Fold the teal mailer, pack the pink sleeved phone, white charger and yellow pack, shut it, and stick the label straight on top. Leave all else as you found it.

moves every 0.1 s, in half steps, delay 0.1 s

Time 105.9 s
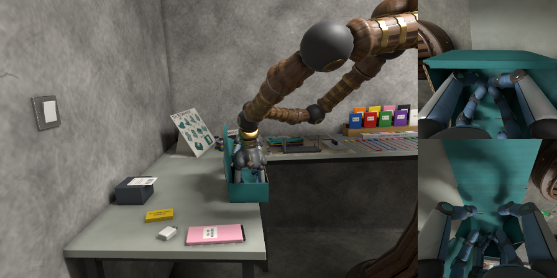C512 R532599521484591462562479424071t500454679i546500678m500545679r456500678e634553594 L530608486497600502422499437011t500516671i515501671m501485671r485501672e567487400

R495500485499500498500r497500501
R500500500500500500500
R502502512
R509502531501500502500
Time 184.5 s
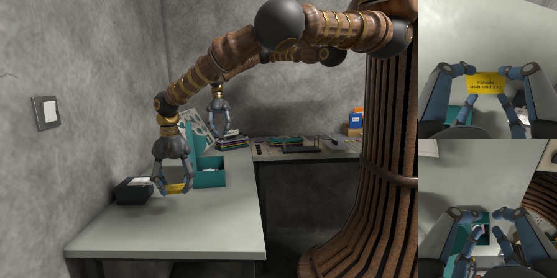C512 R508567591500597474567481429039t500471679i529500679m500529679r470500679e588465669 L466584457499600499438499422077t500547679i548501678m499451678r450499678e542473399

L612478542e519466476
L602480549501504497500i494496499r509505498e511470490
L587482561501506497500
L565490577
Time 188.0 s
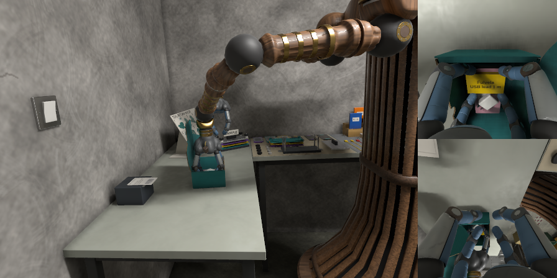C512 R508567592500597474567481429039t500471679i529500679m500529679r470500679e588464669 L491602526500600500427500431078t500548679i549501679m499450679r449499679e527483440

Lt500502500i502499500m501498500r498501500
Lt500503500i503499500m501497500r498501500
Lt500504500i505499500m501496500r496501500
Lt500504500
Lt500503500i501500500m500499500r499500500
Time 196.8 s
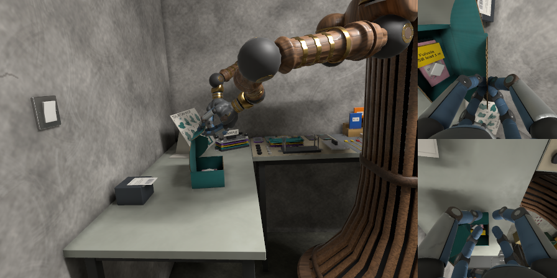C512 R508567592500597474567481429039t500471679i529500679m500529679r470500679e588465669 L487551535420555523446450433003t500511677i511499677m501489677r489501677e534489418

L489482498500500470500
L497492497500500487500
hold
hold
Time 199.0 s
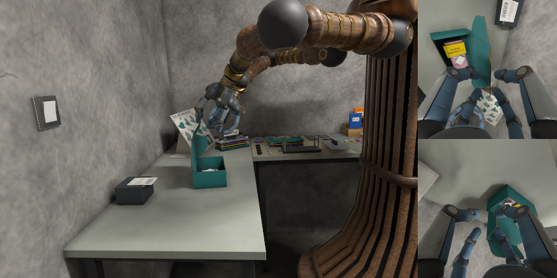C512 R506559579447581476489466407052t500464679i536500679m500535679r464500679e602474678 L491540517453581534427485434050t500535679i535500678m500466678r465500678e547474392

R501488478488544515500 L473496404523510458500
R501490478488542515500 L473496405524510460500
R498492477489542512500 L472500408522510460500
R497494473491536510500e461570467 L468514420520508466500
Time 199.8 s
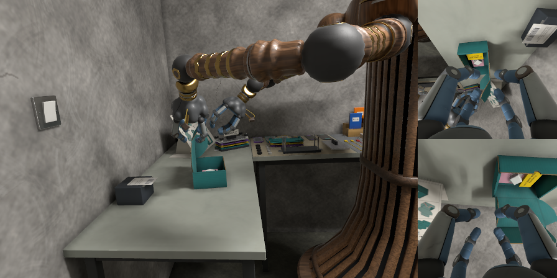C512 R503557567428569497454449427052t500464679i536500679m500535679r464500679e589504667 L476552488496581558424535446051t500536679i536500679m500465679r464500679e559495379

R488510453500502500500
R496504470 L504498501
hold
L503498501
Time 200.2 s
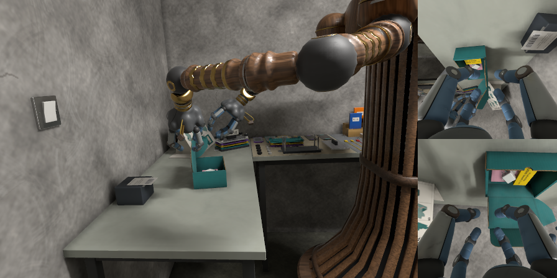C512 R501558560428570498453450427052t500464679i536500679m500535679r464500679e583507661 L475555487496581558424535445051t500536679i536500679m500465679r464500679e559496380

hold
hold
hold
L503498503
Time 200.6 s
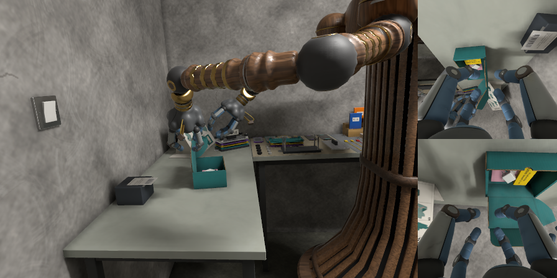C512 R501558560428570498453449427052t500464679i536500679m500535679r464500679e583507661 L475555488495582558424535445051t500536679i536500679m500465679r464500679e559496380

R503498501
L501498504
hold
hold
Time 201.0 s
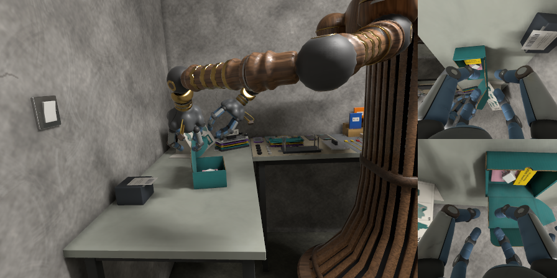C512 R501558561428570498453449427052t500464679i536500679m500535679r464500679e583507661 L475555488495582558424535445051t500536679i536500679m500465679r464500679e559496380

hold
R476516498500496494500 L506520513499494498500
R451532494500494487500 L510544524501490496500
R445536494501494485500 L507550527501490496500e491524516
R453534493502494487500 L507544525501490496500e489516517
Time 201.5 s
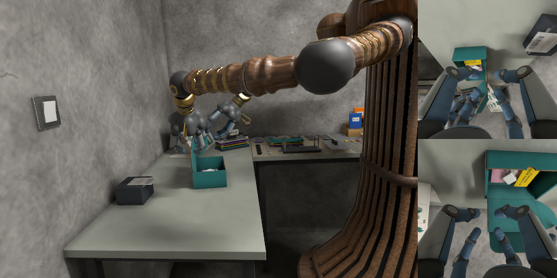C512 R494563560433574496452453426052t500464679i536500679m500535679r464500679e579506658 L476561491495582558428537441051t500536679i536500679m500465679r464500679e558499382

R465530495500496487500 L504536524499494498500
R476524498500498487500t500503500i498500500m500497500r503500500 L503530522t500497500i497500500m500503500r502500500
R487512500t500505500i496500500m500494500r505500500 L503516514t500495500i495500500m500505500r505500500
Rt500505500i496500500r505500500 Lt500495500i495500500m500505500
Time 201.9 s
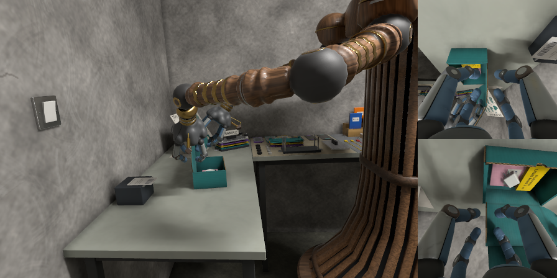C512 R487570559440580495450458424051t500465679i536500679m500535679r465500679e576505655 L476569496494582557430538439050t500535679i535500679m500465679r465500679e557502384

R503498501t500505500i496500500m500494500r505500500 Lt500495500i495500500m500506500r505500500
Rt500505500i496500500m500494500r505500500e497498499 Lt500495500i495500500m500506500r505500500
Rt500505500i496500500m500494500r505500500 Lt500495500i495500500m500506500r505500500
Rt500505500i495500500m500494499r505500500 Lt500495500i494500500m500506500r505500500
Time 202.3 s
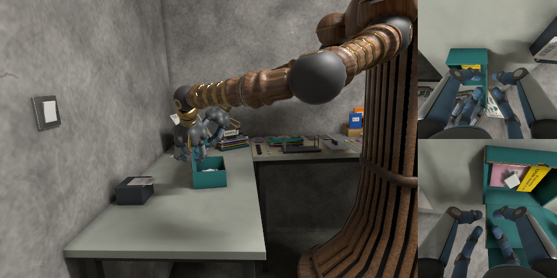C512 R486570559440580495450458424035t500473679i530500679m500527679r472500679e575505655 L476569496494582557430537439035t500527679i528500679m500473679r472500679e557502384

Rt500505500i495500500m500494499r506500500 Lt500495500i494500500m500506500r505500500
Rt500505500i495500500m500494500r506500500 Lt500495500i494500500m500506500r505500500
Rt500505500i495500500m500495500r506500500 L503498501t500495500i494500500m500506500r505500500
Rt500505500i495500500m500495500r506500500 Lt500495500i494500499m500506499r505500500
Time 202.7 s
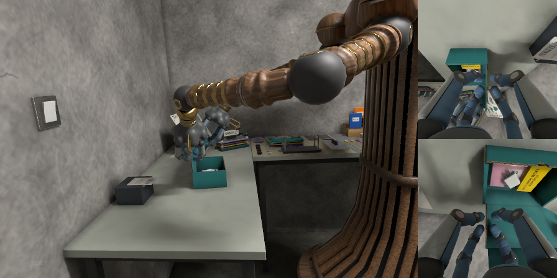C512 R486570559440580495450458424023t500478679i525500679m500521679r477500679e575505655 L476569496494582557430537439023t500522679i522500679m500479680r477500679e556502385

Rt500505500i495500500m500494500r506500500 Lt500495500i494500499m500507499r506500500
Rt500505500i495500500m500495500r506500499 Lt500495500i494500500m500506500r506500500
Rt500505500i495500500m500494500r507500499 Lt500495500i495500500m500505500r506500500
Rt500505500i494500500m500494499r502500499 Lt500499500i495500500m500500499r506500500
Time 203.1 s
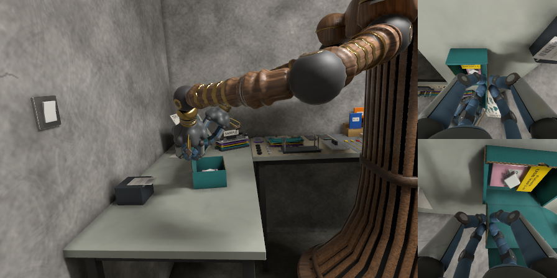C512 R486570559440580495450458424009t500485679i519500679m500514679r484500680e575505655 L476569496494582557430537439010t500515679i515500679m500486680r484500679e556502385

Rt500506500i494500500m500499499 Li499500499r506500499
Rt500500499i494500499 Lt500494497i493500496m499509496r507500496
Rt500506496i492500495m499489494r510501495 Lt500485491i480500487m499522488r519500487
Rt500515490i480499486m499475485r523501486 Lt500477486i468500478m499533478r530499478
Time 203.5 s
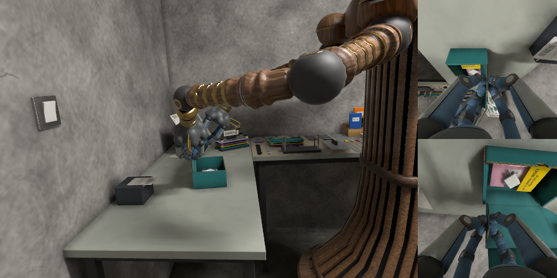C512 R486570559440580495450458424007t500487680i515501680m501513679r485499679e575505655 L476569496494582557430537439007t500513679i513500679m501487679r488501679e556502385

Rt500524484i469499477m499465475r533501477 Lt500475483i465500474m499536473r533499474
Rt500525483i468499476m499464473r534501475 Lt500476484m499534474r532499475
Rr533501476 Li467501475
Rm498465474
Rr532501477 Lr532498476
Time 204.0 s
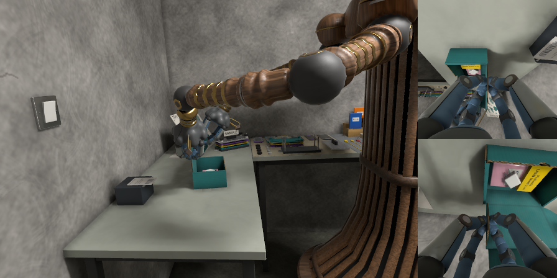C512 R486570559440580495450458424001t500489678i513500678m501510678r489499678e575505655 L476569496494582557430537439003t500512678i511500678m501489678r489501678e556502385

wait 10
L504498501500496500500
R504500501500502500500 L511498502501482502500
R506500500499504503500 L520500504501466504500
R506500500499504504500i469498477m497466474r531502477 L527500505503458503500e522486473
R506500500499502504500 L528500507503456503500
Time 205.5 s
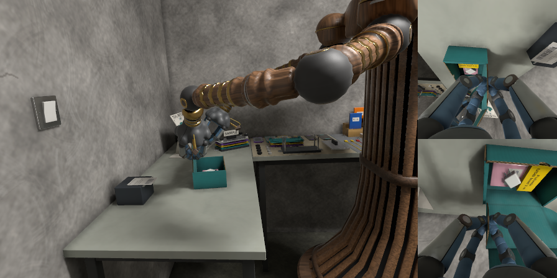C512 R486570559440580496449457425001t500489678i513500678m501510678r489499678e575506655 L478570497485581556439537430003t500512678i511500678m501489678r489501678e559502381

R506500498499502504500 L526500508503458503500
L525502510503458503500i467501475m499534475r531497476
R504500499499504503500 L522502514503456503500
R506500498499504504500 L522502516503456503500
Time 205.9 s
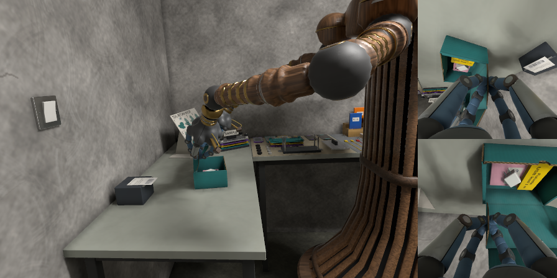C512 R487570558437578497449456426001t500489678i512500678m501510678r489499678e576508655 L483570498463579549466538414003t500512678i511500678m501489678r489501678e565503376

R506502500 L520502516504456505500
R506502500499502504500 L520502516504456505500
R506502498499504504500 L517504519505458502500
L515504520506456504500
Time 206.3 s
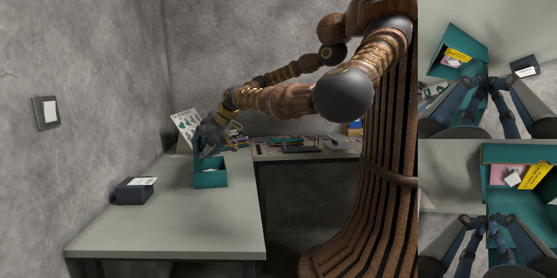C512 R488571558435576498448454428001t500490678i512500678m501510678r489499678e576510654 L486570501447577537495540409003t500512678i511500678m501489678r489501678e567518381

R506500498499502503500 L514502521506456504500
R506502498499504504500 L514502521506456504500
R506502498499502504500 L514504521504458505500
R506502498499502504500t500524483i469497477m496466474 L514504521504458505500e477550567
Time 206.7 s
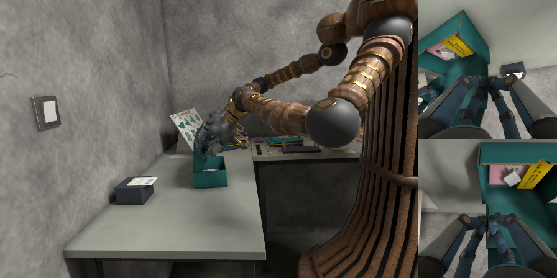C512 R488571558433574500448452429001t500490678i512501678m501510678r489499678e576511654 L488571504437574523519544412003t500512678i511500678m501489678r489501678e566529389

R506504500500502506500 L511504519506460504500
R508504499500502506500e501508497 L509504520506460506500
R508504497500502506500e501508497 L509506520505460507500
R508506497499502509500e506514498 L508506518505464509500
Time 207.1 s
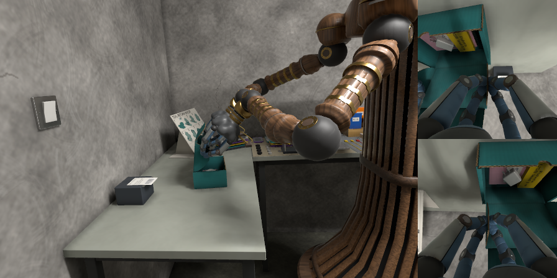C512 R489572558430571501448450430001t500490678i512500678m501510678r489499678e577514653 L490571508429570504545550426003t500512678i511500678m501489678r489501678e561542407

R515512499499502515500 L513512514503474514500
R521520499499502522500 L520520508502484523500t501477484i466502474r531496476
R525528500500500530500 L526528502500496530500
R526536502500498536500 L528534496497504535500e521510480
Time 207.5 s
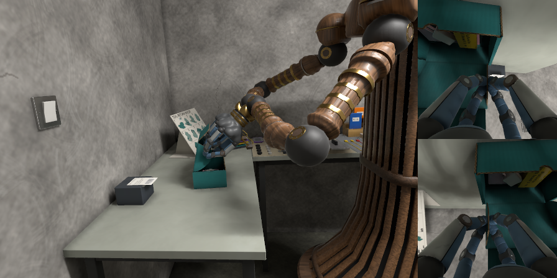C512 R492574558421561501455443432001t500490678i512501678m501510678r489499678e583522655 L493574510420560494549559436003t500512678i511500678m501489678r489501678e564548412

R526540502500496536500 L528540495494508536500
R522540503501494534500e546548503 L523540494493510534500
R513526502503496520500 L513526495495508521500
R504512501 L506510498
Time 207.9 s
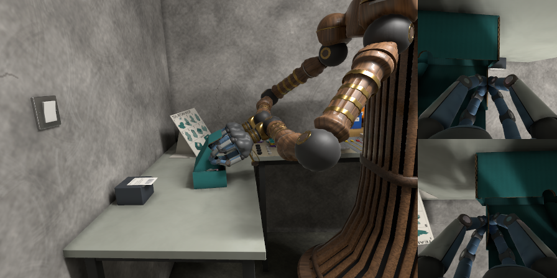C512 R497581558408539499473434430001t500490678i512500678m501510678r489499678e592532656 L498581509407537497529567431003t500512678i511500678m501489678r489501678e567548407

R502506499500500500500i469496477m495466474r531504477
hold
hold
Rt500519488i476497484m496473482r524503484
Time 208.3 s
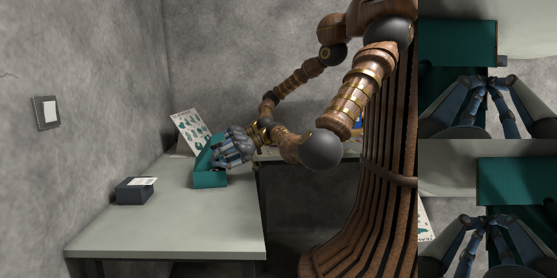C512 R497581558407537499474433430001t500490678i512500678m501510678r489499678e593533655 L498581509407536498527567431003t500512678i511500678m501490678r489501678e567548407

R500502500t500507496i491499495m499490495r509501495 Lt501477484i466503474r531495477
Rt500499500i501500500m500501500r499500500 Lt501477484
Rt500499500r499500500 Lt501477484
Rt500499499i501499499m500501499r499500499 Lt501477484
Rt500498499i502499499m500501499r499500499 Lt501477484m499533475
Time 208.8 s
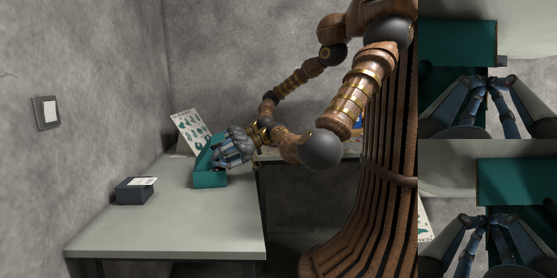C512 R497581558407538499474434430006t500487679i515501678m501513679r486499678e593533655 L498581509407536498528567431003t500512678i511500678m501490678r489501678e567548407

Rt500494500i506499500m499507500r495501500 Lt501477484
Rt500488500i511499500m499512499r489501500 Lt501477484
Rt500491500i509499501m499511500r488501501 Lt501477484
Rt500495500i504500501m500506501r494501501 Lt501477484
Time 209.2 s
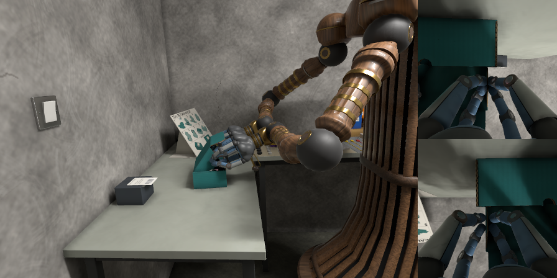C512 R497582558408538499474434430026t500477678i524500678m500522678r478499678e593533655 L498581509407536498528567431003t500512678i511500678m501489678r489501678e567548407

Rt500500501i500500501 Lt502477484
Lt502477484
R504498501 Lt502477484
R511496500 Lt502477484r531494477
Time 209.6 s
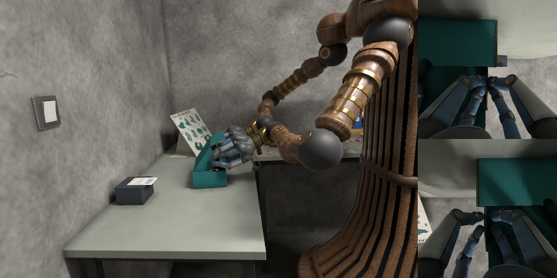C512 R497582558408538499473434430029t500476679i524500679m500524679r476500679e593533655 L498581509407536498528567431003t500512678i511500678m501489678r489501678e567548407

R521490499 Lt502477484
R534484501 Lt502477484
R546480503t500497500i502500500m500502500r498500500 Lt502477484
R551478512t500496500i504500500m500504500r496500500 Lt502477484
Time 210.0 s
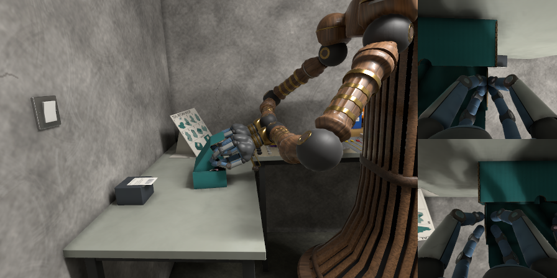C512 R504579558408538499473434430029t500476679i524500679m500525679r475500679e596533658 L498581509407536498527567431003t500512678i511500678m501489678r489501678e567548407

R548478523502500499500r497500500e521478531 Lt502477484
R534480537506498492500 Lt502477484i466504474
R518484545512494481500 Lt502477484
R496490550517492471500 Lt502477484
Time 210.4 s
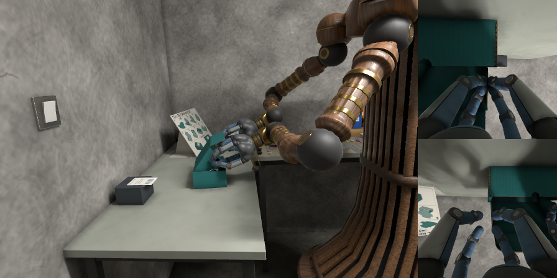C512 R512575564409542499472437428036t500473679i527500679m500528679r473500679e599528663 L498581509407536498527567431003t500512678i511500678m501489678r489501678e567548407

R484494550522490465500 Lt502477484
R476494546523488462500e453370518 Lt502477484
R471494540523486462500 Lt502477484
R462492530523482462500 Lt502477484
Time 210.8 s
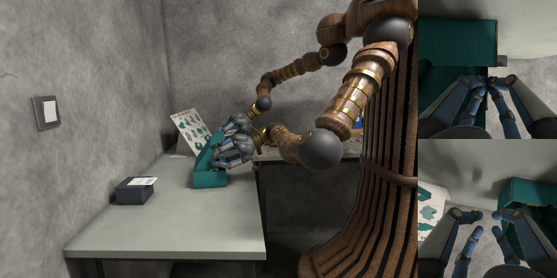C512 R508575575423564500465458416036t500473679i528500679m500528679r473500679e594505670 L498581509407536498528567431002t500512678i511500678m501489678r489501678e567548407

R450492522521480463500 Lt502477484
R440492510519476464500 Lt502477484
R435490502517474464500 Lt502477484
R431490496515472465500e431398431 Lt502477484
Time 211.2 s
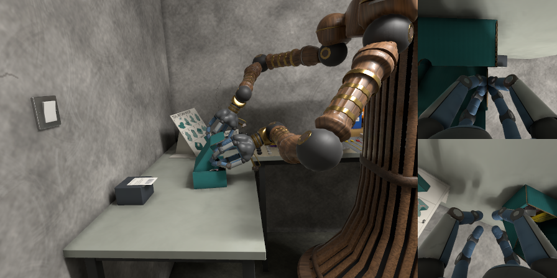C512 R497574580443582501472482406036t500473679i528500679m500528679r473500679e582477665 L498581509407536498528567431002t500512678i511500678m501489678r489501678e567548407

R428490495516472467500 Lt502477484
R430488493516472467500 Lt502477484
R435490489514472468500 Lt502477484
R443492482513470470500 Lt502477484
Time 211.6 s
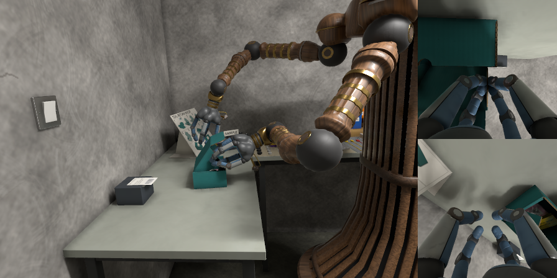C512 R479572578468595502493500400036t500473679i528500679m500528679r473500679e564459646 L498581509407536498528567431003t500512678i511500678m501489678r489501678e567548407

R451492475512468473500t500497500i502500500m500502500r498500500 Lt502477484
R458492459508466474500t500492500i508500500m500507500r492500500 Lt502477484m499533476r530493478
R465492442506462475500t500487500i513500500m500513500r487500500e446534417 Lt502477484
R479492427502460476500t500484500i517500500m500516500r483500501e452532417 Lt502477484i466504473
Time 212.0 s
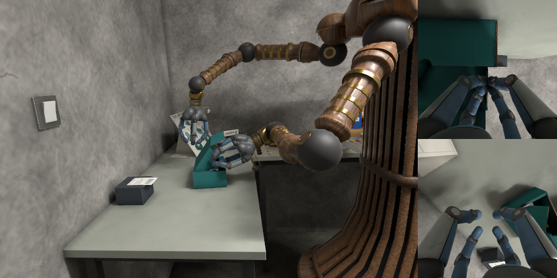C512 R471571571486599502516505401046t500467679i532500679m500532679r468500678e556462635 L498581509407536498528567431003t500512678i511500678m501489678r489501678e567548407

R488490417499460479500t500484500i517500500m500517500r482500501e456532416 Lt502477484
R491492414500458481500i512500500r488500500 Lt502477484
R493492413498458482500 Lt502477484
R501496419497460484500 Lt502477484
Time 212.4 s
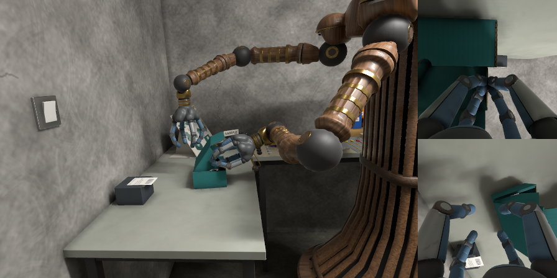C512 R468569550504600500550498414082t500449679i551500679m500551679r449500679e545471612 L498581509407536498528567431003t500511678i511500678m501489678r489500678e567548407

R509502429497464486500e476528419 Lt502477484
R521512444497468492500e485518446 Lt502477484
R529518462497474499500 Lt502477484
R530518483498484501500 Lt502477484
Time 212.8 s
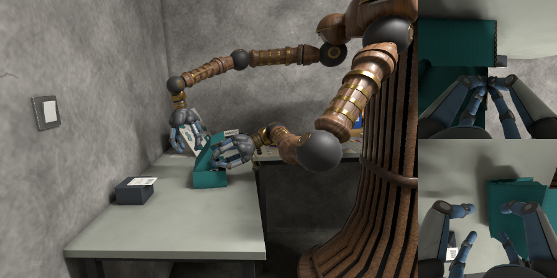C512 R471571538511599500568493427083t500449679i551500679m500551679r449500679e542474602 L498581509407536498527567431003t500511678i511500678m501489678r489500678e567548407

R524514496 Lt502482489i473503481m499526483r523497485
R513506502 Lt501494496i490501494m500509495r508498495
R504500501 Lt500501500i501500500m500499500r499500500
Lt500501500i501500500m500499500
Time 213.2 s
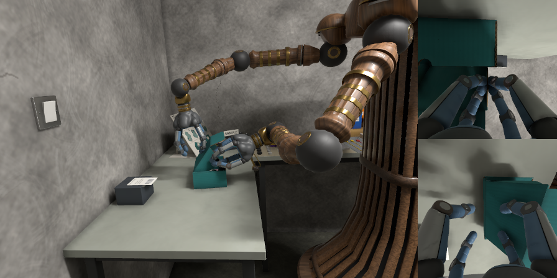C512 R474574536511599500572492431083t500449679i551500679m500551679r449500679e542475603 L498581509407536498528567431005t500513678i512499678m501488679r488501678e567548407

Lt500501500i501500500m500499500r499499500
Lt500502499i502501499m500499499r498499499
Lt500506499i505501499m500494499r494499499
Lt500511500i511501500m499489499r489499500
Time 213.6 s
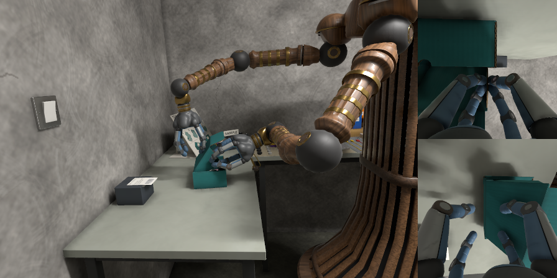C512 R474574536511599500571492430083t500449679i551500679m500551679r449500679e542476603 L498581509407537498528566431010t500515678i515500678m501486679r486500678e567548407

R503498503500498500500m500501500 Lt500511501i509500501r488500501
Lm499494501r494500501
Lt500500501r499500501
Rm501502500
Rm502502500 Lt500497500
